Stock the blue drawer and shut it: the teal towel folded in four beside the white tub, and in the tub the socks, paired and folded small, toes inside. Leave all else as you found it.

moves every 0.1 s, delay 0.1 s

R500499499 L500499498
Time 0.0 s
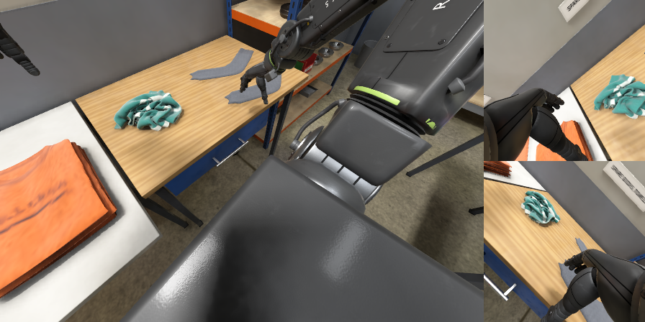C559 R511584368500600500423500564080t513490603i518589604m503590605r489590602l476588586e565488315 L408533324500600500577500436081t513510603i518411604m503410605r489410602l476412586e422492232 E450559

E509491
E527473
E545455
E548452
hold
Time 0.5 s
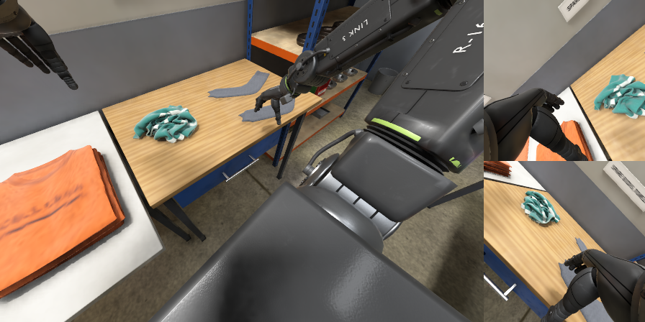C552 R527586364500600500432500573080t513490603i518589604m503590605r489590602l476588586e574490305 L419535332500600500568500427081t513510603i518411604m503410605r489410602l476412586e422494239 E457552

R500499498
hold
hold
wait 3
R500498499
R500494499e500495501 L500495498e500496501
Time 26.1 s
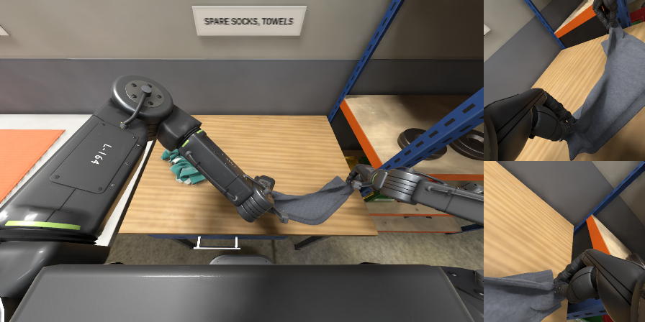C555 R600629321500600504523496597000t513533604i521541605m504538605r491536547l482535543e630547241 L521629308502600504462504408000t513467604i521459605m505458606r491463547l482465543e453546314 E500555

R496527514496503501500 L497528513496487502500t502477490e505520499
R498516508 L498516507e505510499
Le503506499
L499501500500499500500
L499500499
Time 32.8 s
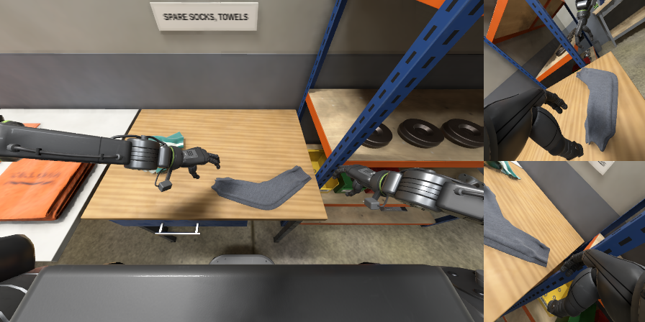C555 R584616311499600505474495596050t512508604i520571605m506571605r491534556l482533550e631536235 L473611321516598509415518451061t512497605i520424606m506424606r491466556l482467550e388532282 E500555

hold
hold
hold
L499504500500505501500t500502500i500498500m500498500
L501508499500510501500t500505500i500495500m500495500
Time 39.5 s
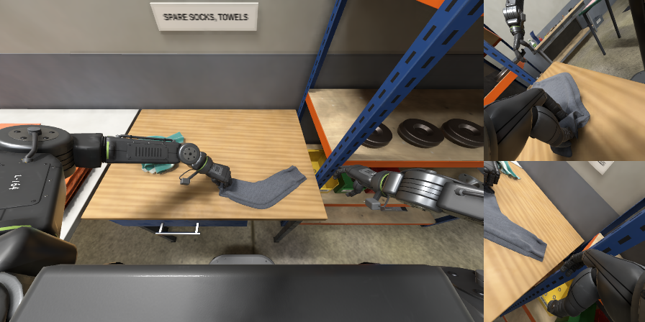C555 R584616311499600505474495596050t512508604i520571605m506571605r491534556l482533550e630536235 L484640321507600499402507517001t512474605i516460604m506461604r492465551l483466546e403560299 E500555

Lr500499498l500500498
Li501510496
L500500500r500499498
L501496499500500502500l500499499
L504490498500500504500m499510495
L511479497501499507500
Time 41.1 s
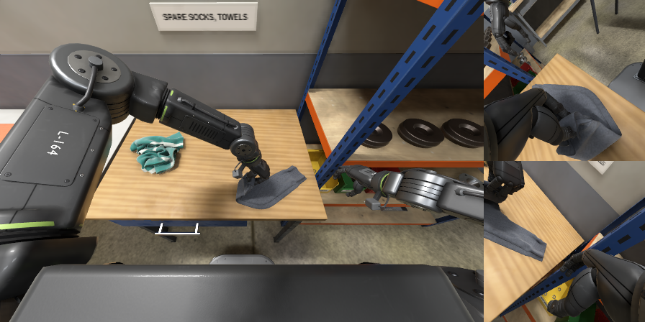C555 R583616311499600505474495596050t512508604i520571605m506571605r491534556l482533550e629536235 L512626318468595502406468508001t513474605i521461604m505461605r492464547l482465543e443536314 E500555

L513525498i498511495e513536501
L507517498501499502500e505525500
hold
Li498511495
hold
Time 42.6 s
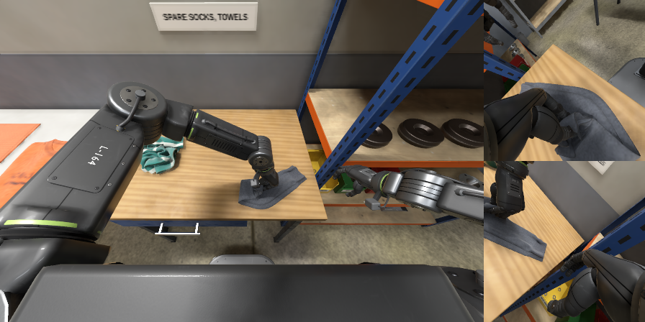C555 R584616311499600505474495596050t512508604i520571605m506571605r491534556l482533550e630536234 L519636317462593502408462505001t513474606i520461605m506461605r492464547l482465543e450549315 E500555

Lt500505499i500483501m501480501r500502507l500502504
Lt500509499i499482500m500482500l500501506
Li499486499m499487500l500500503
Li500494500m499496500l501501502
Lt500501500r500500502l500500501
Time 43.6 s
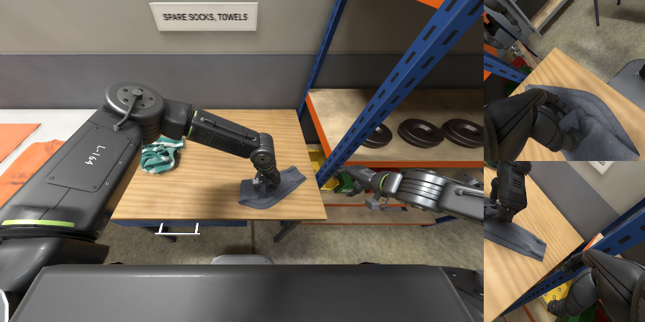C555 R584616311499600505474495596050t512508604i520571605m506571605r491534556l482533550e630536234 L521631317462593502408462505034t513484605i520438605m505437605r492466556l482467550e449549315 E500555

L521474507501491495500t500507500i500493500m500493500
L526478511501487493500t500513500i500487500m500487500
L532483516501483491500t500517500i500484500m500484500
L537488520502479489500i500488500m500488500
L542495523503476488500e522518498
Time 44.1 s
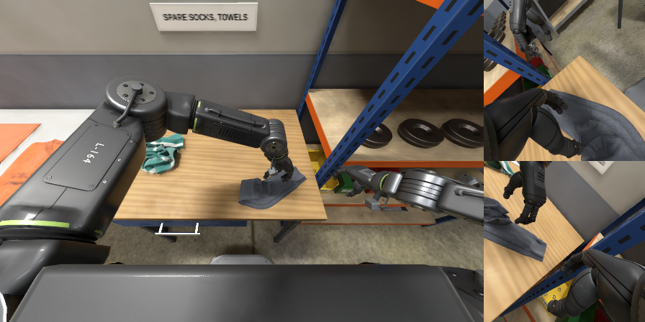C555 R584617311499600505474495596050t512508604i520571605m506571605r491534556l482533550e630536235 L530622321469595498405469491058t513496605i520425606m505425606r492466556l482467550e452547315 E500555

L544501525504475487500e521532496
L545509525504475487500i500499500e522547492
L543516524505476488500m500499500e527552488
L535520520504480490500e527548486
L527519515504485493500e524537486
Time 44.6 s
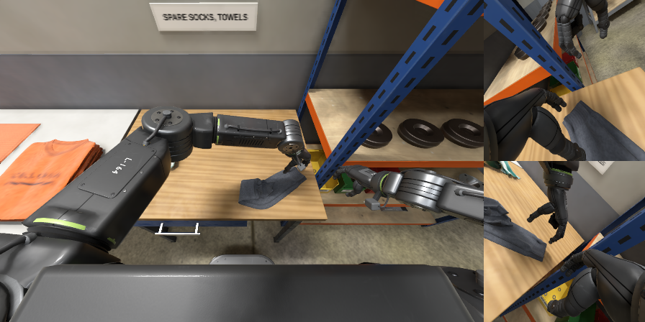C555 R583616311499600505474495596050t512508604i520571605m506571605r491534556l482533550e630536234 L552624333489599494412487454072t513503605i520418605m505419606r492466556l482467550e462560312 E500555

L515513509503491496500e516523490
L506507503e507513494
L501503500
hold
L499500499501500499500
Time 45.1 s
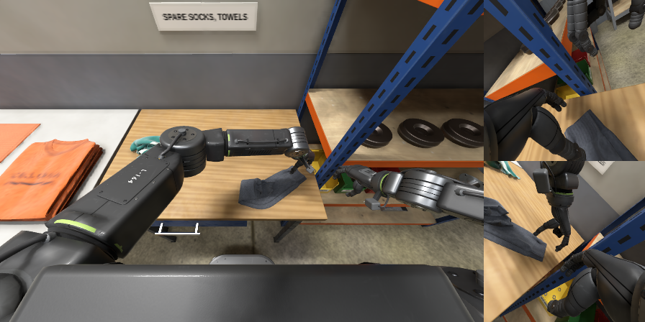C555 R583616311499600505474495596050t512508604i520571605m506571605r491534556l482533550e629536234 L557629336494600495417493445072t513503605i520418605m505418606r492466556l482467550e468570308 E500555

hold
hold
hold
L499505499
L499515499
L499524499
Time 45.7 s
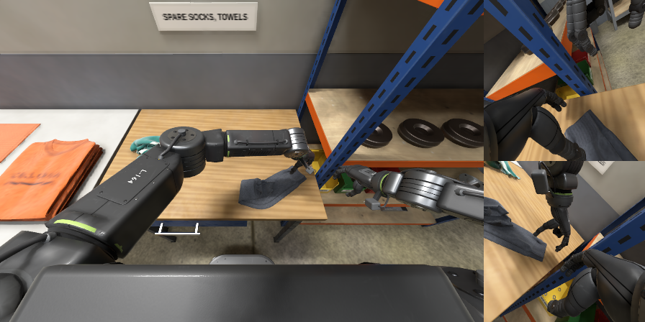C555 R583616311499600505474495596050t512508604i520571605m506571605r491534556l482533550e629536234 L557629336495600496417494445072t513503605i520418605m505418606r492466556l482467550e468570308 E500555

L499529498
L499526498
L499517498
L499509498
L499505499
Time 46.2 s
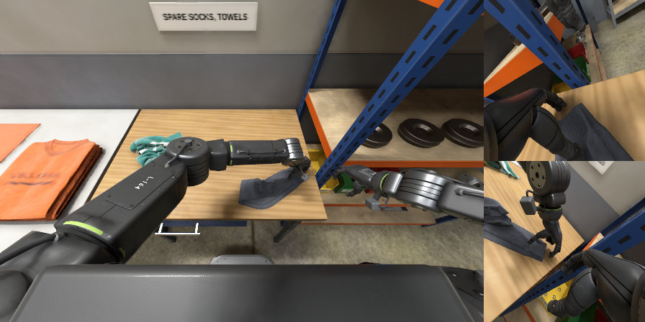C555 R583616311499600505474495596050t512508604i520571605m506571605r491534556l482533550e629536234 L557640336495600496417493445072t513503605i520418605m505418605r492466556l482467550e469576306 E500555

L499504499500500501500
hold
L498503499t500495500i500505500m500506501
L497503498t500490500i500511500m500512501
L496503498t500489500i500511500m500513501
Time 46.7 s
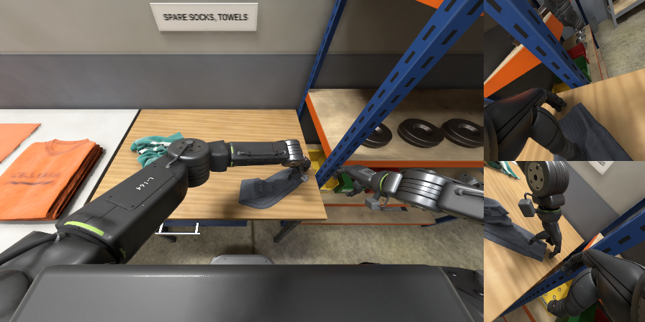C555 R584616311499600505474495596050t512508604i520571605m506571605r491534556l482533550e630536235 L558640336495600497417494445071t513502605i520419605m505419605r492466556l482467550e470576306 E500555

L495503497t500490500i500511500
L494503497t500490500i500512500m500512500
L494503497t500490500i500512500m500512500
L495502497t500491500i500512500m500512500
L495503497t500490500i499513500m500512500
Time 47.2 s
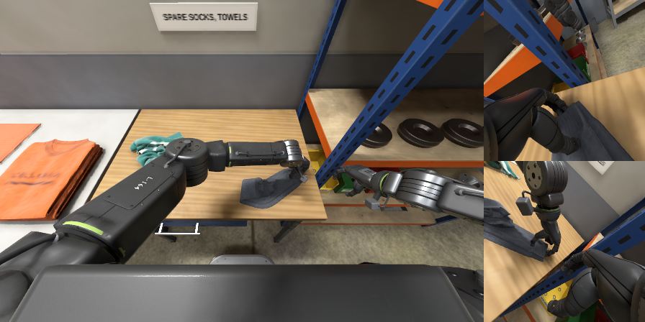C555 R583616311499600505474495596050t512508604i520571605m506571605r491534556l482533550e630536235 L557640336495600497417494445043t512488605i520433606m505434605r492466556l482467550e468577306 E500555

L495503497t500490500i499514500m500512500
L495503497t500488499m500511500
L495503497t501488499i500508499m500505500
L496503497t501493499i500505499m500503500
L496502498t501494499i500505499m500503499r500500499
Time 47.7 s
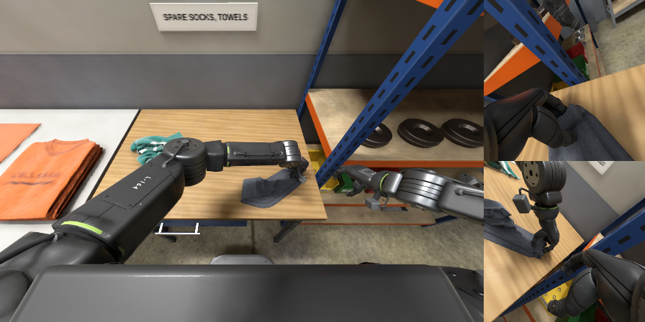C555 R583616311499600505474495596050t512508604i520571605m506571605r491534556l482533550e630536235 L556640335495600496417493445019t512479605i520448606m505449605r492466556l482467550e467577307 E500555

L496503498t502486496i499508498m500507497r500500498l500500498
Lt503478492i498512496m499511495r500500497
L496502498t503478492l501500498
L496502498i498509496m499508496r500500498l501499498
L496503497r500500498
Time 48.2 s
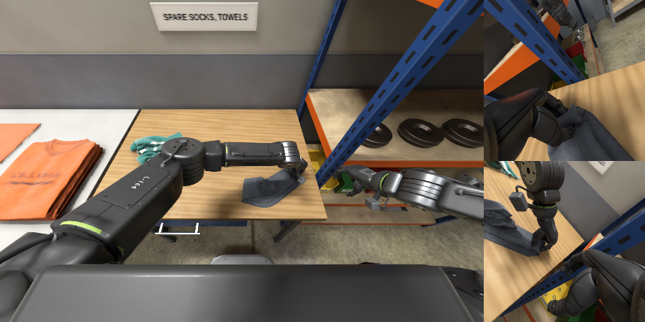C555 R584616311499600505474495596050t512508604i520571605m506571605r491534556l482533550e630536235 L554640334494600496417493445005t513472604i520455605m505455604r492466554l482467549e466577307 E500555

L496503497t502481493r500500498l500500498
L495503497t502483494i498509497m501508497r500500498l500500498
L495502497t502488496i499507498m501505498r500500498
L495503497r500500498l500500498
L495503497t501491497i499507498m499505498r500500498
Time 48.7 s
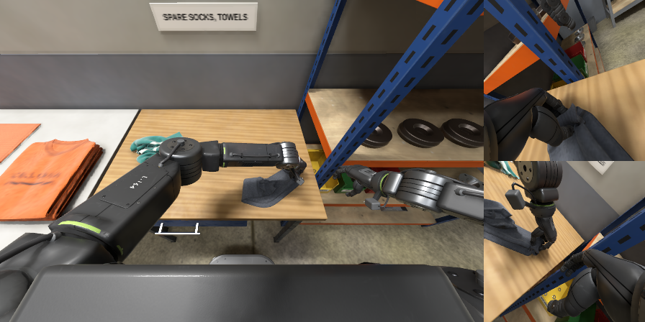C555 R583616311499600505474495596050t512508604i520571605m506571605r491534556l482533550e629536235 L553640333494600496417493445004t513470603i520454605m505454604r492466551l482466546e464577307 E500555

Lt501493498i499505498l500500498
L495503497t500498500i499503499m500502500r499499498l500499499
L495503497t500499500i499502499r499498500l500499500
Lt501494499i499504499m500504499r500499502l500500502
L496503498t502487496i498508497m500508496
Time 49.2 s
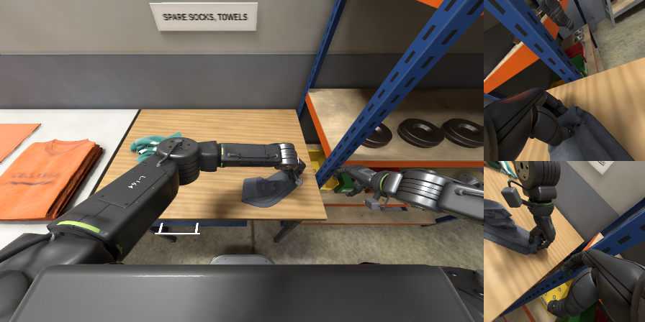C555 R583616311499600505474495596050t512508604i520571605m506571605r491534556l482533550e629536235 L552640333494600496417493445005t512471604i520454605m505453605r492466548l482466543e463577307 E500555

Lt503480492i497512495m499511494r500499500l500500501
Lr500499498l500499499
hold
Ll500499498
Li499512495r500500499
Lt503481492
Lm500511495
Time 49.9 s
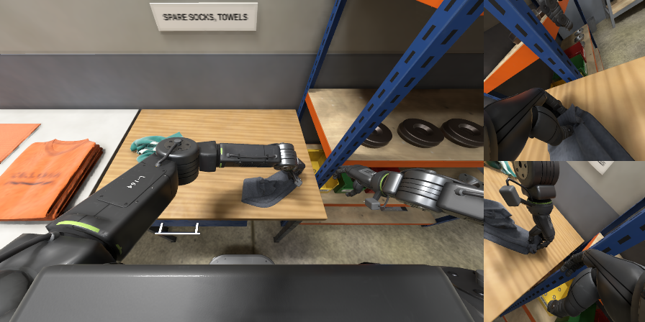C555 R583616311499600505474495596050t512508604i520571605m506571605r491534556l482533550e630536235 L552640332494600496417493445003t512470603i520454605m504454605r492464548l481465543e462577307 E500555

hold
L499499499
L496494498501500499500t502480492e494504499
L493488497502501497500i496512495e485508499
L487477495504502494500
L482467493505504492500
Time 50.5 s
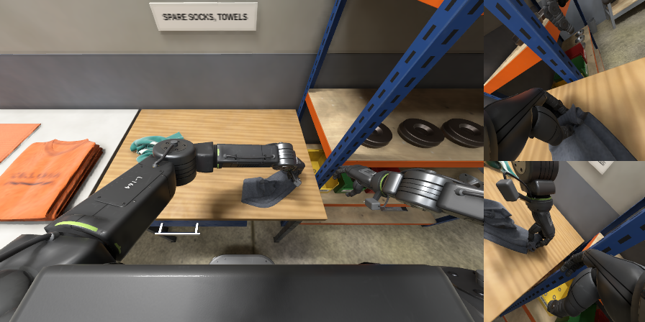C555 R583616311499600505474495596050t512508604i520571605m506571605r491534556l482533550e629536234 L550638332496600498416495445003t512470604i520455605m505455605r492464547l481465543e460578307 E500555

L474460490505506491500m500511494
L468459488505509490500i498512495
L460464485505511489500
L454471483506513488500i498513495
L449482481505514487500t502479491m496511494
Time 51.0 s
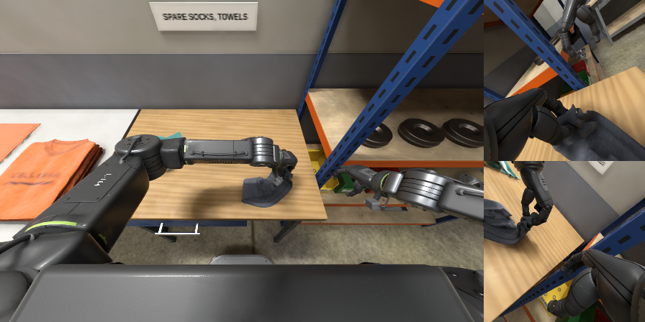C555 R583616311499600505474495596050t512508604i520571605m506571605r491534556l482533550e629536234 L539622327511599506411512455003t513470604i520455605m508455605r492464547l481465543e441576308 E500555

L447494480505514486500m496512494e431496479
L450507481504513487500
L456518483503512489500t502478491
L466527487502510491500
L474531491501507493500
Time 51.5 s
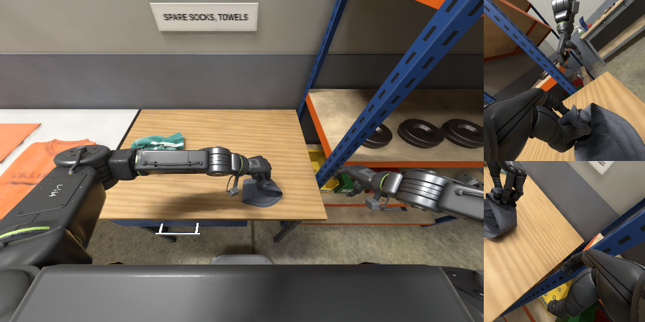C555 R584616311499600505474495596050t512508604i520571605m506571605r491534556l482533550e630536235 L521622321529595509409530473002t514471604i522456606m501456605r492464547l481465543e414576300 E500555

L482529493501505495500
L488523495
L493513497
L496506498
hold
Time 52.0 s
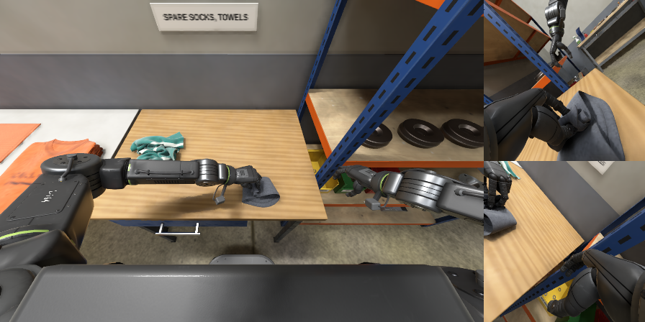C555 R584616311499600505474495596050t512508604i520571605m506571605r491534556l482533550e630536235 L513633318536593508409537480002t514471604i522456606m501457605r492464547l481465543e408577295 E500555

hold
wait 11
Lt501480492i495511495m503509495
Lt500489496i497503498m503502497r500501501l500500501
Lt499503500i499492500m503491500r500501503l501502504
Lt499510500i500486500m502485500r500501505
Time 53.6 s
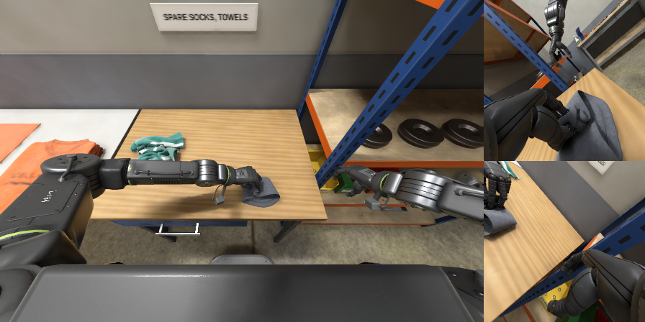C555 R584617311499600505474495596050t512508604i520571605m506571605r491534556l482533550e630536235 L513633318536593508409537480003t514470604i520454606m503455605r492465548l481465544e407577295 E500555

Lt499512501i499486499m502486500r500501504l500501503
Li499491499
Lt500503500i500497499m501497500r500500502l500500501
Ll500500501
L496499498499500503500t500501500r500500502l500500501
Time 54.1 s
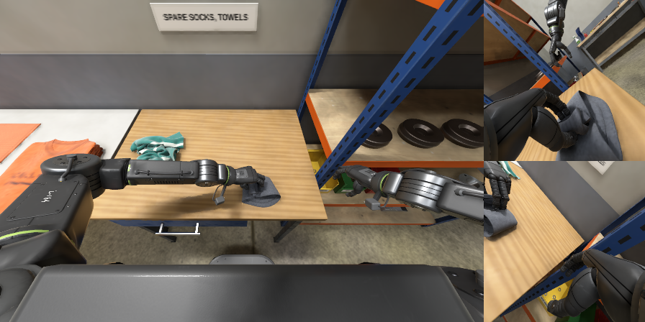C555 R584617311499600505474495596050t512508604i520571605m506571605r491534556l482533550e630536235 L513633318536593508409537480029t513481604i520440605m505440605r492466553l482466548e407577295 E500555

L488497494497500512500t500501500l500500501
L480494491495500519500t500504500i500496500m500497500r500500502l501501502
L478488490495501521500
L480482491496500517500
L483476494497499512500
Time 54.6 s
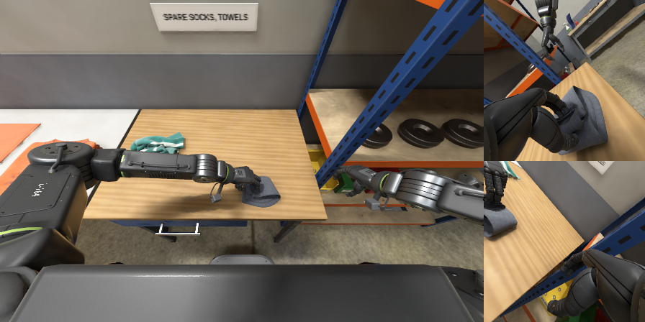C555 R584617311499600505474495596050t512508604i520571605m506571605r491534556l482533550e630536235 L507631315517598503404517479034t513484604i520437605m506438605r492466556l482467550e407571298 E500555

L483473497498497508500t500504500i500496500m500495500
L480470502499493504500t500509500i500491500m500490500
L475468506500488501500
L467468512501482499500t500506500e470484479
L460469516502477497500e466486472
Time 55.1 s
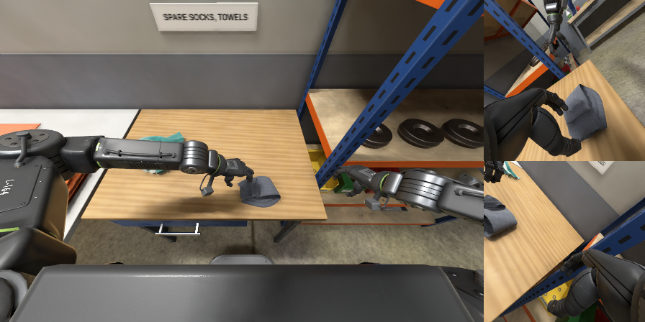C555 R584617311499600505474495596050t512508604i520571605m506571605r491534556l482533550e630536234 L499620316508600502405508471050t512491604i520429605m506429605r492466556l482467550e401561297 E500555

L454470520503473497500
L450470522503470496500
L448470524502468496500
L451472523502469497500
L459477519502474498500
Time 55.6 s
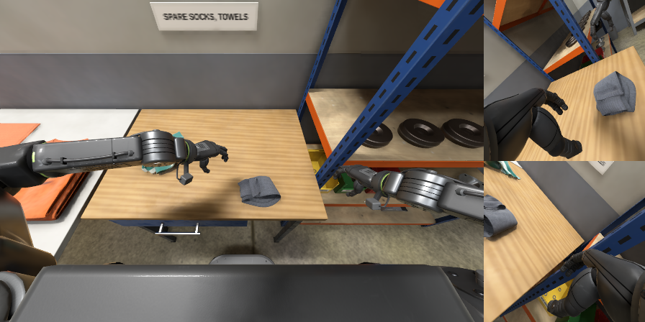C555 R584616311499600505474495596050t512508604i520571605m506571605r491534556l482533550e630536235 L478605326511599510427515433054t512494604i520428605m506427605r492466556l482467550e387556283 E500555

L470483513502481498500
L483491507
hold
hold
hold
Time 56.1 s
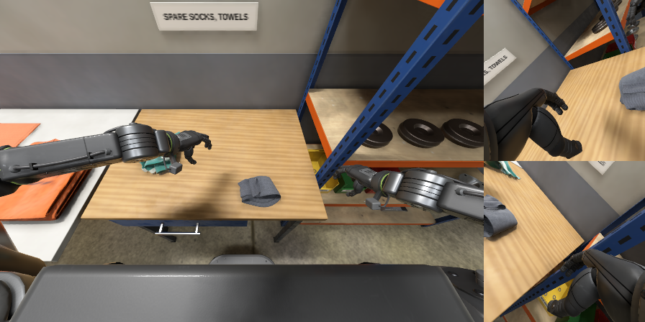C555 R584616311499600505474495596050t512508604i520571605m506571605r491534556l482533550e630536235 L468600331511598514443518419054t512494604i520428605m506427605r492466556l482467550e381554275 E500555

hold
B500502500
B501508500
B503518500
B505529499
B506539499
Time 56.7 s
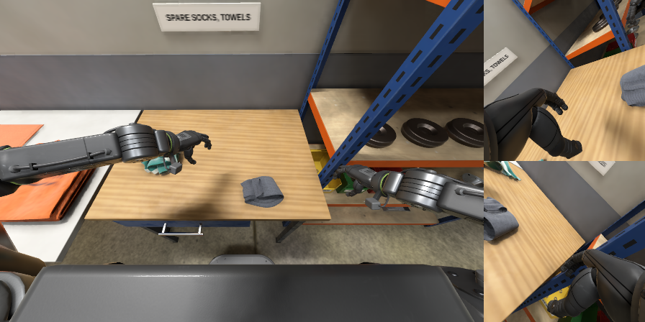C555 R583616311499600505474495596050t512508604i520571605m506571605r491534556l482533550e630536235 L467600331510598514443517419054t512494604i520428605m506427605r492466556l482467550e381554275 E500555

B507547500
B508554500
B510560499
B510563499
B510565499
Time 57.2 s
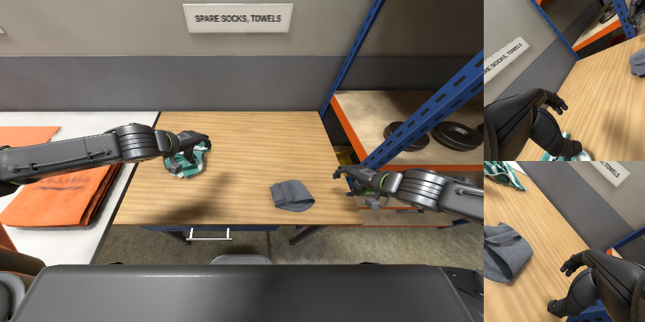C555 R583616311499600505474495596050t512508604i520571605m506571605r491534556l482533550e633536234 L468600331510598514443518419054t512494604i520428605m506427605r492466556l482467550e384554274 E500555

B510565499
B510562499
L500499499 B509558499
B508553499
B507545500
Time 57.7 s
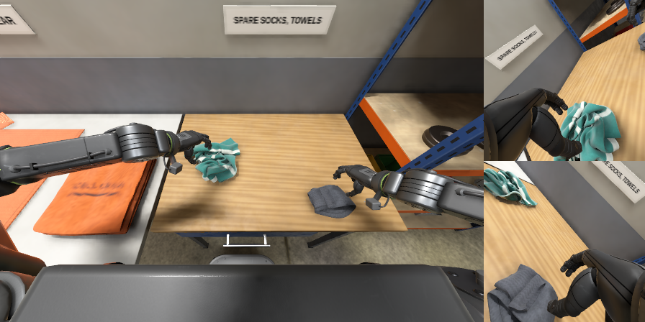C555 R584616311499600505474495596050t512508604i520571605m506571605r491534556l482533550e634536234 L468600330511598514443518420054t512494604i520428605m506427605r492466556l482467550e385554274 E500555

B506536500
B504527500
B503517499
hold
hold
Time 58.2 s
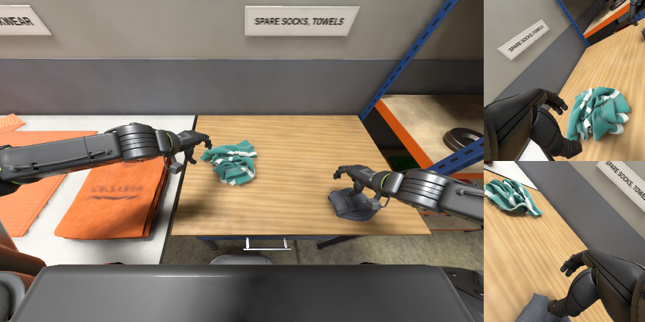C555 R584616311499600505474495596050t512508604i520571605m506571605r491534556l482533550e632536234 L469600330511598514443518420054t512494604i520428605m506427605r492466556l482467550e383554274 E500555

hold
hold
hold
R497498500 L499500501500499500500m500501500
R492497504t500494500i500505500m500505500 L505502508499495500500t500504500i500496500m500496500
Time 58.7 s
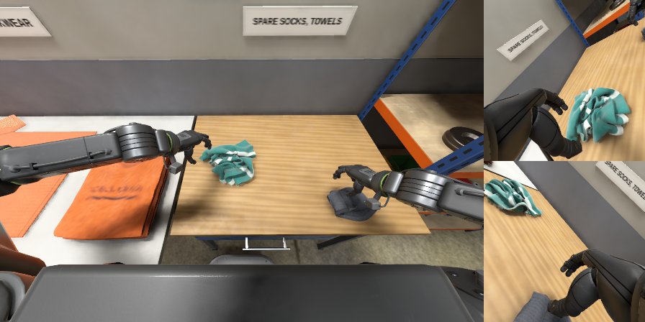C555 R584616311499600505474495596050t512508604i520571605m506571605r491534556l482533550e630536235 L468600331510598514443518419054t512494604i520428605m506427605r492466556l482467550e381554275 E500555

R485495509501499500500 L514505517498488500500
R474491516502498501500 L524509531497480501500
R465488522502498501500i500502500 L532513542496473502500
R459486525502497501500 L537514549495468502500
R457486526503497501500 L539516550495467501500e568507557
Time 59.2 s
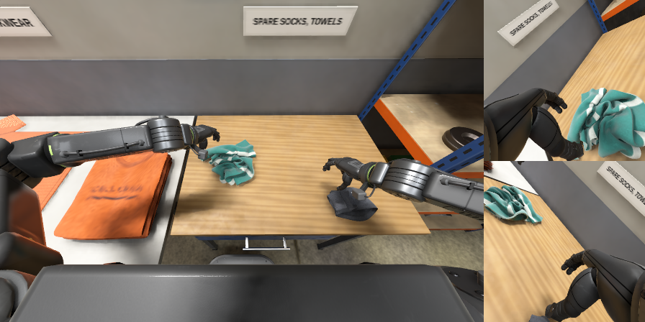C555 R574613317498600507472493596060t512502604i520576606m506576605r491534556l482533550e631543240 L476604342506599511465512407061t512497604i520424605m506424605r492466556l482467550e391558288 E500555

R458485526503497501500 L539517549496467501500e573494552
R458485525503497501500 L538519548496468502500e575485545
R459485524503497501500 L536523547497470502500e578483537
R461486524503498501500 L534529545497473501500e581485529
R462487523503498501500 L532533545498475500500e580496519
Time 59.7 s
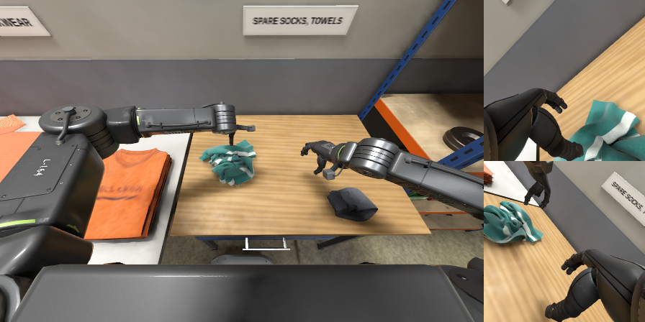C555 R556607329497599510468490594061t512502604i520576606m506576605r491534556l482533550e627561256 L492613363500600504511503401062t512498604i520424605m506424605r492466556l482467550e421556309 E500555

R464487521503498501500 L529534543498477500500e578512509
R469489518 L525531535499481499500e569521502
R476491513502498500500 L519525525499485499500
R485494507501499500500 L511515514
hold
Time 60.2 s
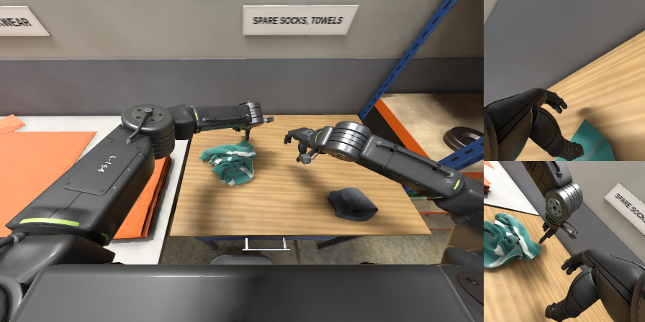C555 R543602337496599513466487593061t512502604i520576606m506576605r491534556l482533550e618572271 L503627378500600499539499408062t512498604i520424605m506424605r492466556l482467550e452559313 E500555

hold
L499500500501499500500
hold
hold
L499499499
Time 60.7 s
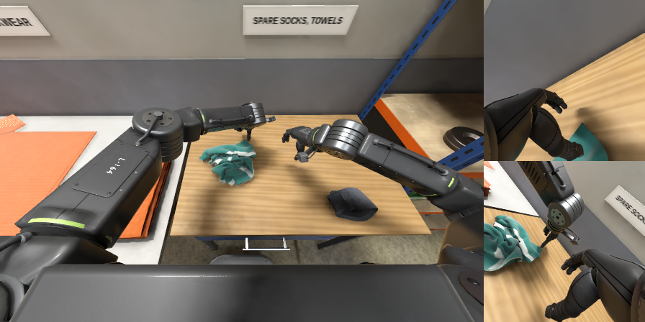C555 R542602337496599513466486593061t512502604i520576606m506576605r491534556l482533550e617573273 L504628380500600500541500409062t512498604i520424605m506424605r492466556l482467550e456561313 E500555

hold
hold
L498498498
hold
hold
hold
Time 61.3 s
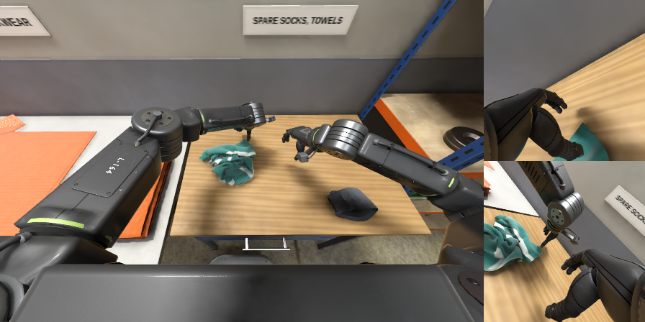C555 R542602337495599513466486593061t512502604i520576606m506576605r491534556l482533550e617573272 L504628380500600500541500409062t512498604i520424605m506424605r492466556l482467550e456561313 E500555

L499500498
L498507498
L497515498
L497521497
L497523497
L497523497501501500500
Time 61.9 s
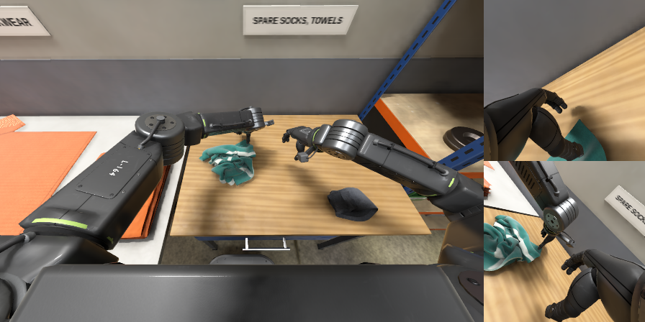C555 R542602337495599513466486593061t512502604i520576606m506576605r491534556l482533550e617573272 L503633379500600500541500409062t512498604i520424605m506424605r492466556l482467550e456564312 E500555

L497522497
L497517497
L498511498
L499506499
R499500500 L499505499500500500500
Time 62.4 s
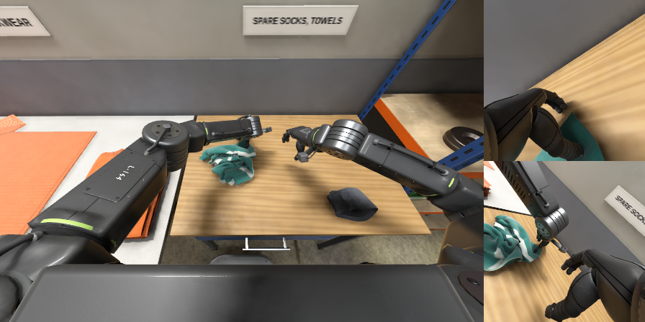C555 R542602337495599513466486593061t512502604i520576606m506576605r491534556l482533550e617573273 L503640379500600500540500409062t513498604i520424605m506424605r492466556l482467550e457568311 E500555

L499504499t500501501i500499501
L499503498t500495501i500505501m500503501
Lt500489500i500511500m500509500
L499503496t500488500i500512500m500512500
L499503496t500488500i500511500m500512500
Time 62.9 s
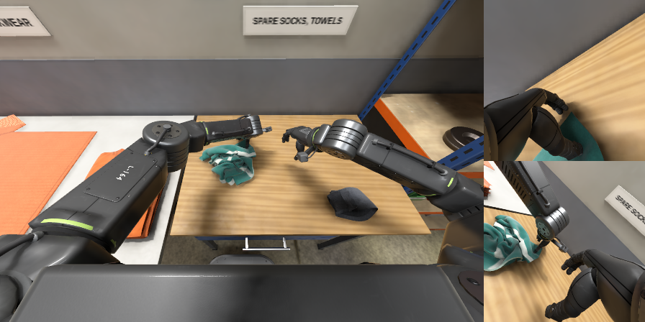C555 R542602338495599513466486593061t512502604i520576606m506576605r491534556l482533550e617573273 L503640379501600499540499409053t512496604i520431605m506429605r492466556l482467550e458569311 E500555

L499503497t500501500i500512500m500512500
L499503498i500512500m500512500
L499503497i500512500m500513500
L500502496t500493500i499502499m500501499
L500502495t501482499i499505498m499504498r500500498l500500498
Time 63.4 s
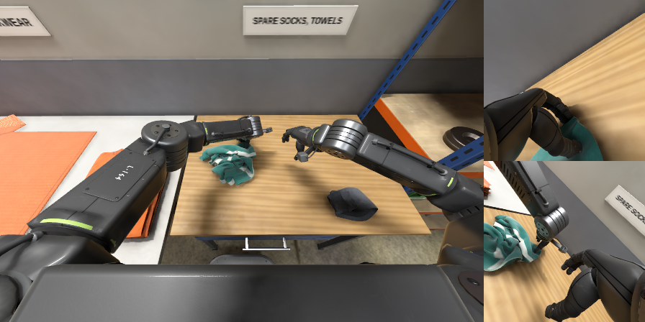C555 R542602338495599513466486593061t512502604i520576606m506576605r491534556l482533550e617573273 L503640378501600499541499409033t513493604i520448606m506448606r492466556l482467550e457568311 E500555

L500503495t501473496i498508497m499507496
L500503496t502474495i499509497m499509496r500500497
L500502497t502480495i499509498m500509497l501500498
L500502497t501486496i499508498m500507499r500500498
L500502497t501488496i499508498m500506499r500500498l501500498
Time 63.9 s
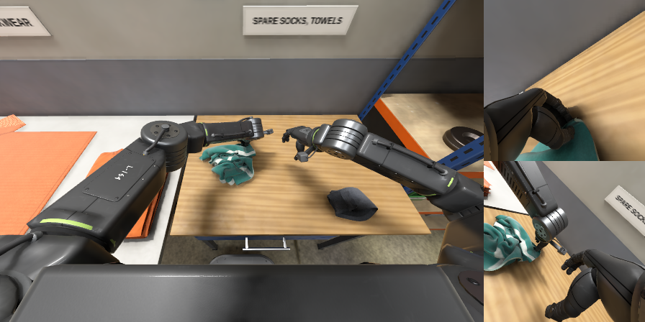C555 R542602338495599513466486593061t512502604i520576606m506576605r491534556l482533550e617573273 L504640377500600500541500409005t513472602i519455603m505455602r492466553l483467547e457569311 E500555

L500502496t501486495i499509497m500507498r499500498l500500498
L500502495i499510497m500507498r499500498
L500503495t501485495i498510497m499508498r500500498l500500498
L500503495t501484494i497511496m499509497r500499498l500499498
L501503495i497511497r500499498
